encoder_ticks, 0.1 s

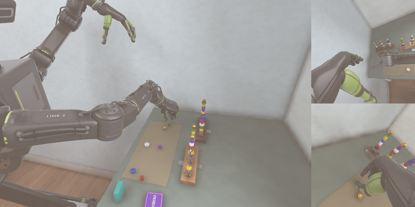R joints 78 -4 -86 54 46 -63 72, 628 107 48, 1 17 -99, 100 -3 0, 8, tips 15 30 125, 15 63 126, 7 43 74, -10 40 66, -21 39 59. L joints 137 39 -89 101 -81 96 -118, 425 143 438, 0 0 -100, -100 0 0, 96, tips 15 12 123, 21 -106 124, 4 -106 125, -13 -107 122, -28 -104 102. Torso joints 368. Base. Camera 393 -632 544, 19 86 -47, 97 -24 -4
2933,2000,1073,2661,2575,1336,2862,8,15,30,125,15,63,126,7,43,74,-10,40,66,-21,39,59,3611,2492,1037,3192,1129,3141,707,96,15,12,123,21,-106,124,4,-106,125,-13,-107,122,-28,-104,102,368,0,0,2048

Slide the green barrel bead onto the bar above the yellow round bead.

2933,2004,1073,2667,2574,1335,2864,9,15,30,125,15,63,126,6,44,73,-10,40,66,-21,39,59,3611,2492,1037,3192,1129,3141,707,96,15,12,123,21,-106,124,4,-106,125,-13,-107,122,-28,-104,102,368,0,0,2048
